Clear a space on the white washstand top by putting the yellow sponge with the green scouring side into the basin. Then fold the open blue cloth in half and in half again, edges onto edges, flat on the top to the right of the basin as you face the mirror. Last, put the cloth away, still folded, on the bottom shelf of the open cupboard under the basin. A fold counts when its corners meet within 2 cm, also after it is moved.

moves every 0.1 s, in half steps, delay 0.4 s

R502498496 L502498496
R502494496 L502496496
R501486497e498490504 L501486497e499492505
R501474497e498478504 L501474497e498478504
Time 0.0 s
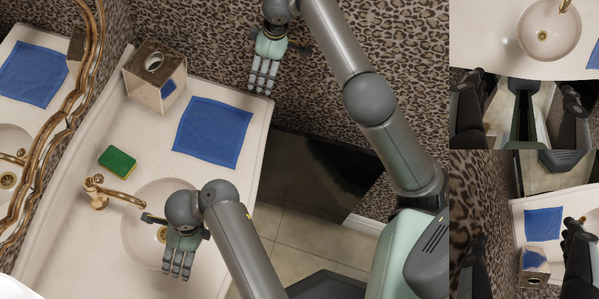C565 R542801452501600500467500406126t500425645i523574647m500574647r477574647e580725383 L491805335500600500532500595126t500576645i523426647m500426647r477426647e535730271

R502462496e498466504 L502464496e498466504
R502454496e500462504 L502456496e500462504
R502444496e504458507 L502446496e505458509
R502450496e502460508 L502450496e502460508
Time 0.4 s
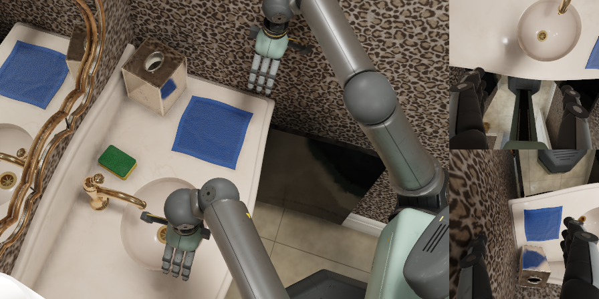C565 R542798453501600499467500406126t500425645i523574647m500574647r477574647e580722384 L490802335500600500532500595126t500576645i523426647m500426647r477426647e535727271

R503458498e499462505 L502458496e499462505
R501460497e498462504 L501460497e498462504
R501456497e498460504 L501458497e499462505
R502456496e499460505 L502456496e499462505
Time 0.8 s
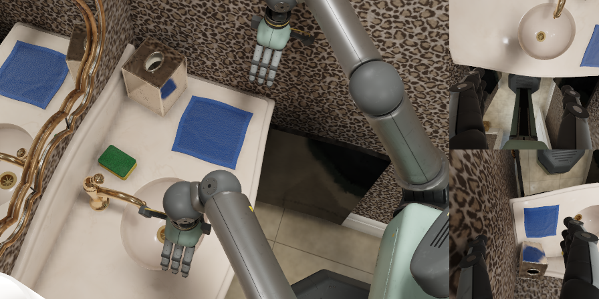C565 R542787452501600499467500405126t500425645i523574647m500574647r477574647e581713384 L491792335500600500532500595126t500576645i523426647m500426647r477426647e536718272

R502456496e499462505 L502458496e499462505
R502456496e499460505 L502456496e499462505
R503456498e498460504 L503458498e499462505
R502456496e499460505 L503456498e499462505
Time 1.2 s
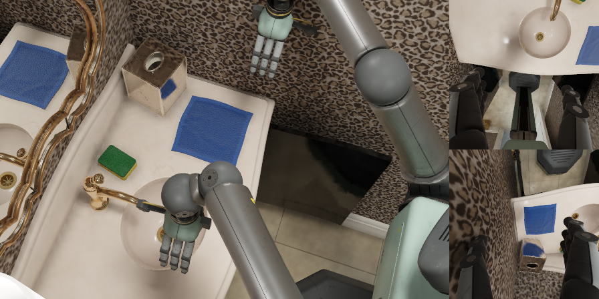C565 R542778452501600499467500406126t500425645i523574647m500574647r477574647e581704384 L491783335500600500532500595126t500576645i523426647m500426647r477426647e536709272

R501458497e498462504 L501458497e498462504
R501456497e498462504 L501458497e498462504
R502456496e498462504 L501458495e498462504
R502458496e498462504 L502458496e499462505
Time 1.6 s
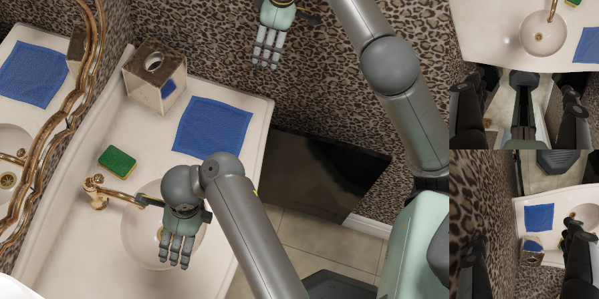C565 R542769452501600499467500406126t500425645i523574647m500574647r477574647e581694384 L491774335500600500532500595126t500576645i523426647m500426647r477426647e536699272

R502462496e495464503 L502464496e495464503
R502472496e491468501 L502474496e491468501
R502484496e492482502 L502486496e494484501
hold
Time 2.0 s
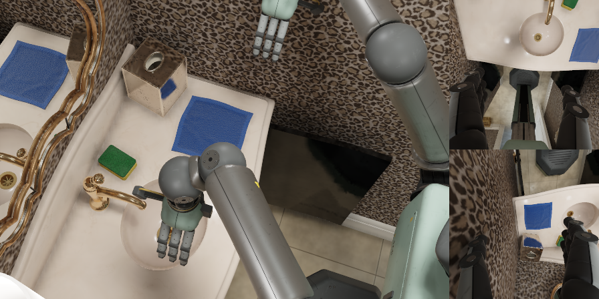C565 R542760452501600499467500406126t500425645i523574647m500574647r477574647e581685384 L491765335500600500532500595126t500576645i523426647m500426647r477426647e536690272

hold
hold
hold
R492508491499488503500t500501500i500499500m500499500r500499500 L498476492503500505500
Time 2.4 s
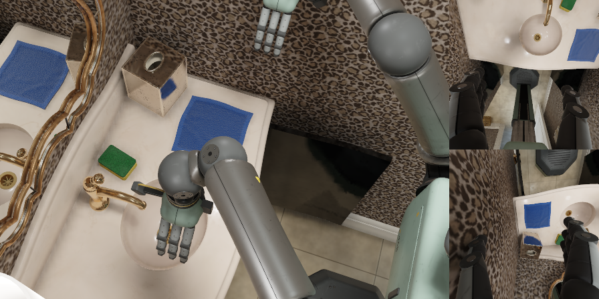C565 R542757452501600499467500406126t500425645i523574647m500574647r477574647e580681383 L491761335500600500532500595126t500576645i523426647m500426647r477426647e535686271

R479520485498476504500t500505500i500495500m500495500r500495500 L492454486505500511500
R467534476494462506500t500508500i500492500m500492500r500492500 L485428479505500516500
R455544471492450510500t500511500i500490500m500490500r500490500e481524519 L480410475507500519500
R449552470490442511500t500505501i500499500m500499500r500499500e482526525 L480404475509500523500
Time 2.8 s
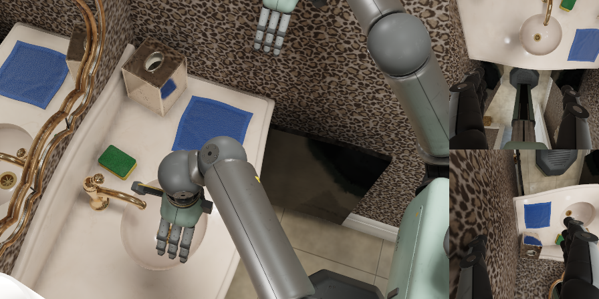C565 R542757452500600499471499404126t500425645i523574647m500574647r477574647e579681383 L490760335498600500532500595126t500576645i523426647m500426647r477426647e535685270

R445556470490436511500t500513503i500495502m500495502r500495502e475532529 L481408476509500523500
R444558469490436511500t500497499i500499499m500499499r500499499e468542531 L486428481506500517500
R441560468491436512500t500500498i500497499m500497499r500497499e470544532 L489454486502500511500
R441560468495436515500t500499498i500499499m500499499r500499499e472542519 L493478492500500504500
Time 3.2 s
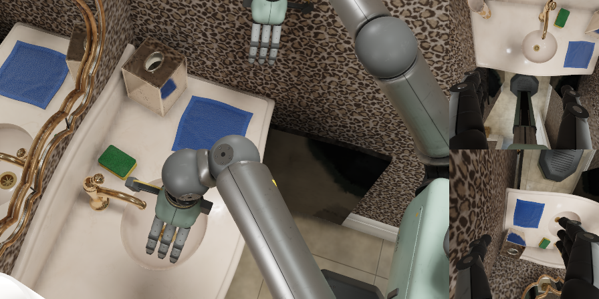C565 R532767447496600492506493400112t500434646i523564647m500564647r477564647e575686386 L486742330484599506532500595126t500576645i523426647m500426647r477426647e543678265

R441558468501436518500t500502500e465542505 L501492497501500502500
R442558465503436520500t500516502i500492501m500492501r500492501 L502498496
R442556463503438520500t500500499i500499500m500499500r500499500 L503498493
R443558464504438521500t500503500i500498500m500498500r500498500
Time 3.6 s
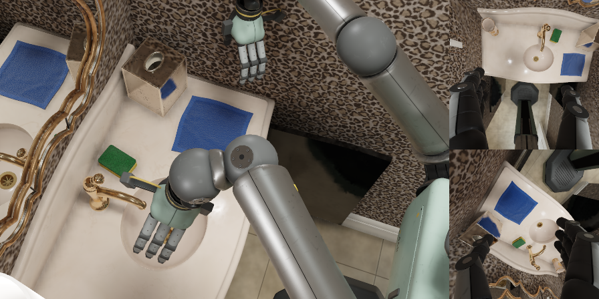C565 R519780441493598483553489416109t500436645i523562647m500562647r477562647e569694391 L483731328476597508532500595126t500576645i523426647m500426647r477426647e548675262

R444558466505436520500t500494498i500502499m500502499r500502499
R443560467509436518500
R443558467513440518500
R443558464516440518500i500501500m500501500r500501500
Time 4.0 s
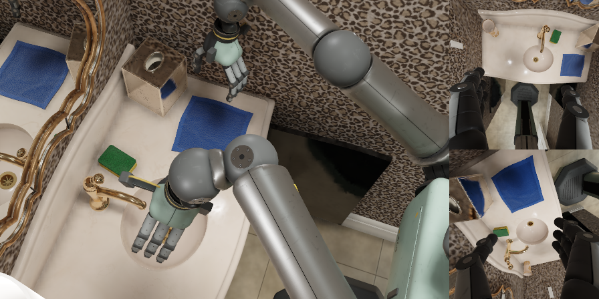C565 R505794434488597480587501450100t500441646i523559647m500559647r477559647e560704390 L483731328475597509532500595126t500576645i523426647m500426647r477426647e548675262

R445556463519440519500
R443556464521440520500
R444556466520440518500
R445556468522440517500
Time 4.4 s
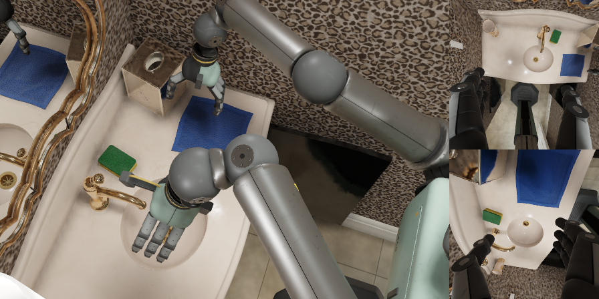C565 R492807427484597482599515496105t500438645i523560646m500560646r477560646e553716387 L483731328476597509532500595126t500576645i523426647m500426647r477426647e548675262

R445558468524442516500
R445558468527442514500
R446556465531442509500
R446554465534444510500
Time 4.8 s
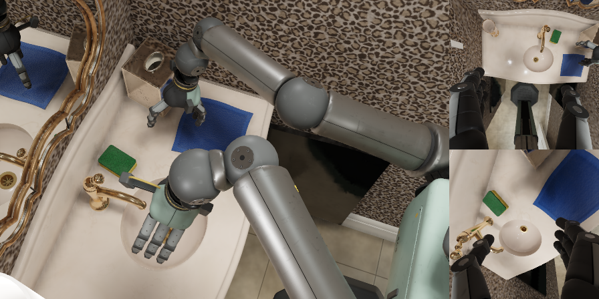C565 R479820420479597488587525543105t500438645i523561647m500561647r477561647e547728380 L483731328475597509532500595126t500576645i523426647m500426647r477426647e548675262

R447554467532444511500
R454550470530448510500
R458544474526456508500
R469534479520466506500
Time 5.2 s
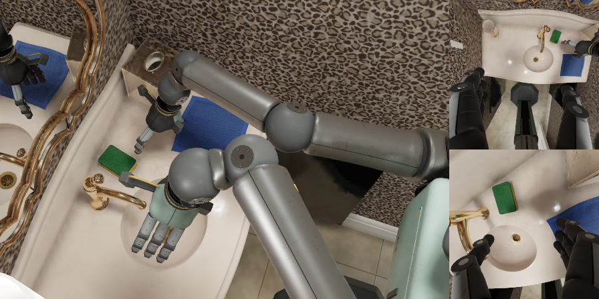C565 R466833414474597499557516581105t500438645i523561647m500561647r477561647e543741372 L483731328476597509532500595126t500576645i523426647m500426647r477426647e548675262

R482520490515478505500
R493508492507488503500
hold
hold
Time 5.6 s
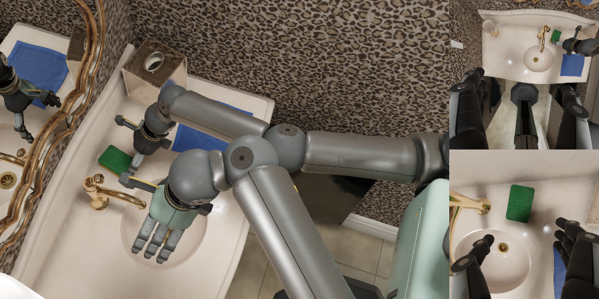C565 R456843409468595507526501597105t500438645i523561647m500561647r477561647e543752369 L483731328476597509532500595126t500576645i523426647m500426647r477426647e548674262

hold
hold
R506496499
R509496499 L505498497
hold
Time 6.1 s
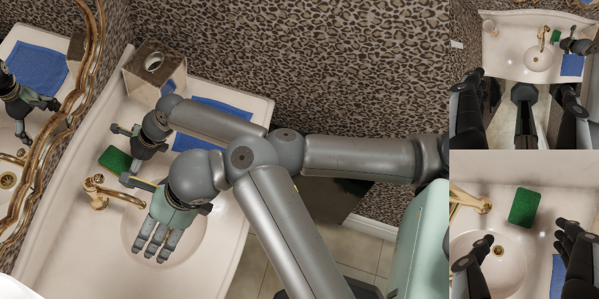C565 R454845408467594508520498598105t500438645i523561647m500561647r477561647e543754368 L483731328476597509532500595126t500576645i523426647m500426647r477426647e548674262

hold
R503496498
hold
hold
Re504516507
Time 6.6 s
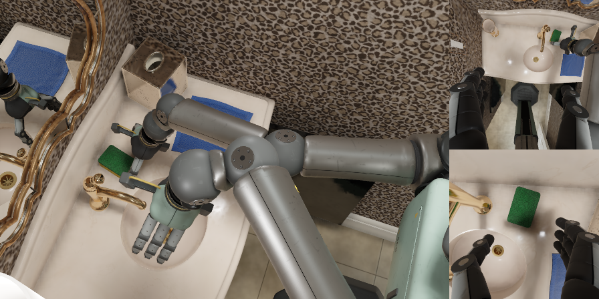C565 R455844408467594508520498598105t500438645i523561647m500561647r477561647e542753368 L483731327476597509532500595126t500576645i523426647m500426647r477426647e548674262

Re503526505 Le495502508
Re502530511 Le494498506
R504496500e506534510
Re506532510
Re506524513
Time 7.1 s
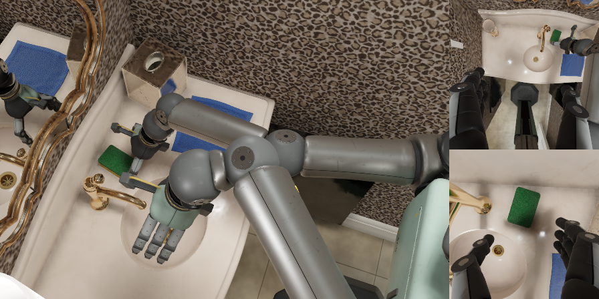C565 R455844408467594508520498598105t500438645i523561647m500561647r477561647e542755367 L483731327476597509532500595126t500576645i523426647m500426647r477426647e549675262

R506498499e505524511
Re505526509
R506500499
Re505522511
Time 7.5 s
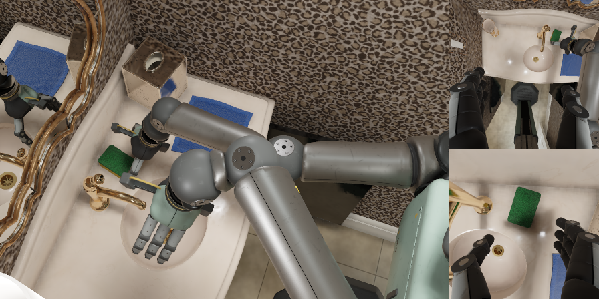C565 R455844408467594509520498598105t500438645i523561647m500561647r477561647e543761367 L483731327476597509532500595126t500576645i523426647m500426647r477426647e548674262

hold
Re505522504
Re506528506
R506500499e507526503
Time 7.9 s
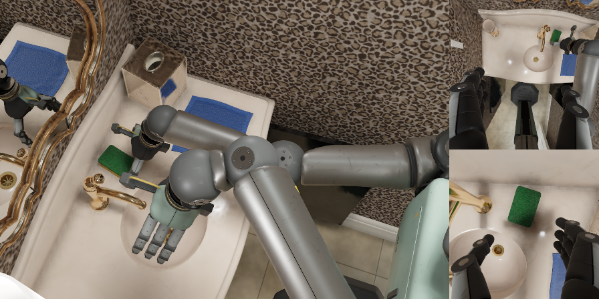C565 R455844408466594508521499598105t500438645i523561647m500561647r477561647e544766367 L483731327476597509532500595126t500576645i523426647m500426647r477426647e548674262

Re506522506
Re508526505
Re509530506
R505498501e510530508
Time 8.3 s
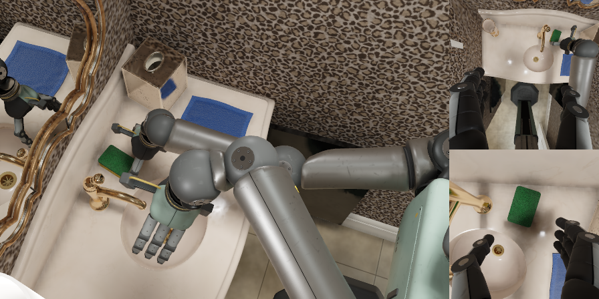C565 R455844408467594509520498598105t500438645i523561647m500561647r477561647e545771366 L483731327476597509532500595126t500576645i523426647m500426647r477426647e548674262

Re511530510
R504496502500502500500e513532511
Re514534512
Re516534514
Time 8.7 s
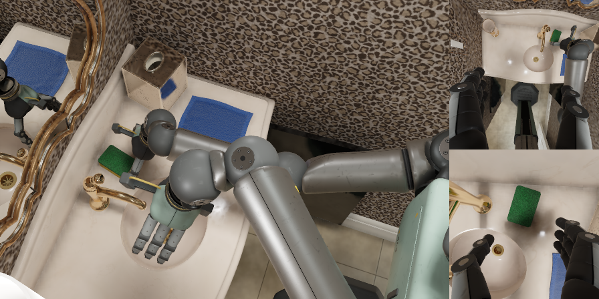C565 R455844408467594509520498598105t500438645i523561647m500561647r477561647e547778365 L483731327476597509532500595126t500576645i523426647m500426647r477426647e548674262

Re516532514
Re517532516
R504498500e518530517
Re513518513
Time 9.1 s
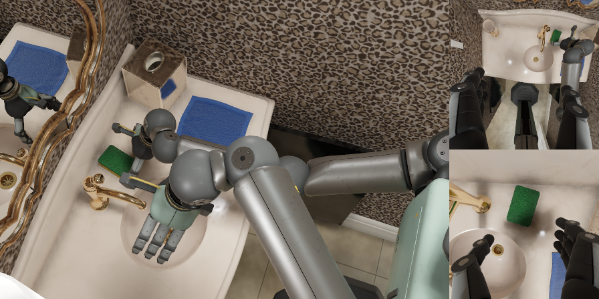C565 R455844408467594509521498598105t500438645i523561647m500561647r477561647e551786367 L483731327476597509532500595126t500576645i523426647m500426647r477426647e548674262

hold
hold
hold
R499504498501500506500
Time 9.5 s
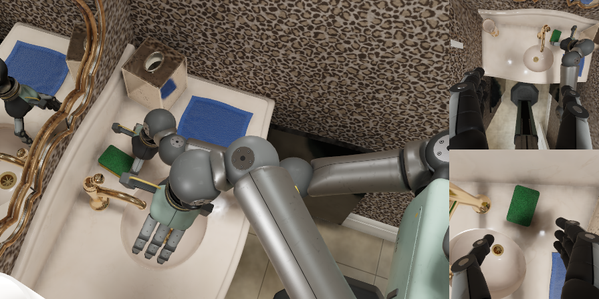C565 R455844408467594509521498598105t500438645i523561647m500561647r477561647e554793370 L483730327476597509532500595126t500576645i523426647m500426647r477426647e548674262

R496510500503500512500
R494518501504500521500
R489522502505502527500
R489526502506502529500
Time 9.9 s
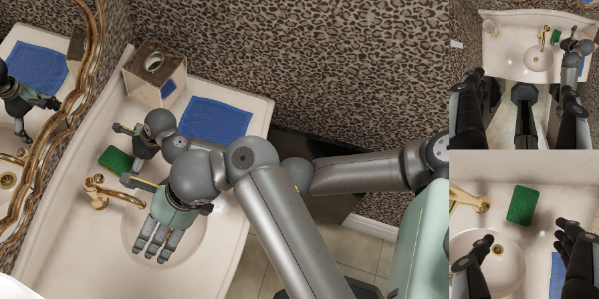C565 R455844408466594509521498598105t500438645i523561647m500561647r477561647e555794369 L483731327476597509532500595126t500576645i523426647m500426647r477426647e548674262

R488524503505502527500e526534473
R486528504504502518500e516522495
R482528504502500511500e499500510
R478532506e486484520
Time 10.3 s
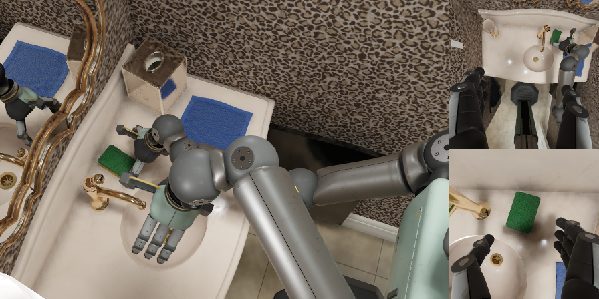C565 R452849408451586512522499598105t500438645i523561647m500561647r477561647e560802362 L483731327476597509532500595126t500576645i523426647m500426647r477426647e548674262

R477534505
R480528503
R485522502
R492512502
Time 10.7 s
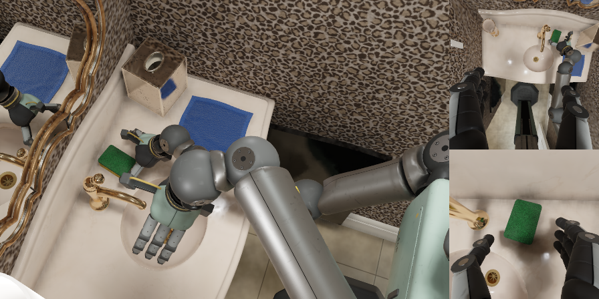C565 R448855410441580514522499598105t500438645i523561647m500561647r477561647e562804363 L483730327476597509532500595126t500576645i523426647m500426647r477426647e548674262

hold
hold
Rt500503500i500498500m500498500r500498500
Rt500506500i500495500m500495500r500495500
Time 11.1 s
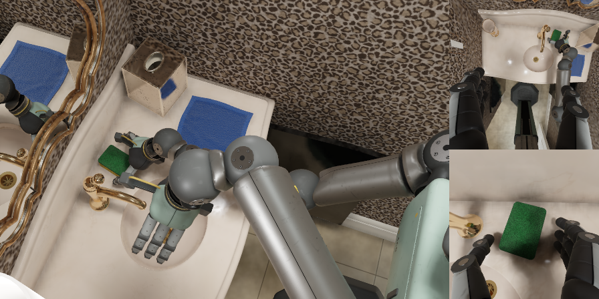C565 R443862411442580514522499598105t500438645i523561647m500561647r477561647e558800367 L483731327476597509532500595126t500576645i523426647m500426647r477426647e548674262

Rt500510500i500491500m500491500r500491500
Rt500511500i500489500m500489500r500489500
Ri500488500m500488500r500488500
Rt500506500i500488500m500488500r500488500
Rt500505500i500488500m500488500r500488500
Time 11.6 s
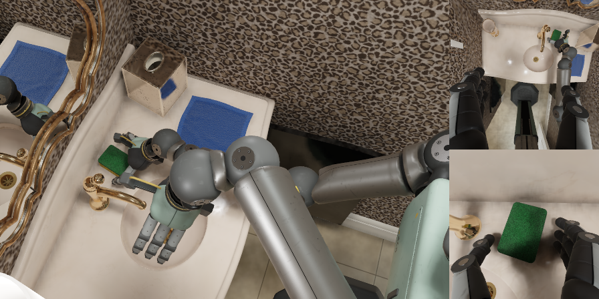C565 R443862411441580514522499598100t500441645i523558647m500558647r477558647e558800367 L483731327476597509532500595126t500576645i523426647m500426647r477426647e548674262

Rt500506500i500488500m500488500r500488500
Rt500507500i500488500m500488500r500488500
Rt500509500i500488500m500488500r500488500
Rt500510500i500488500m500489500r500489500
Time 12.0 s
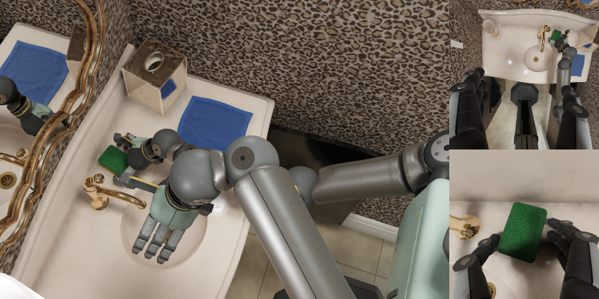C565 R443862411441580514522499598077t500449645i523545646m500545646r477545646e558800367 L483731327476597509532500595126t500576645i523426647m500426647r477426647e548674262

Rt500511500i500495500m500495500r500495500
R503498498t500512500i500495500m500495500r500495500
Rt500501500i500499500m500498500r500499500
Rt500504499i500496499m500495499r500496499
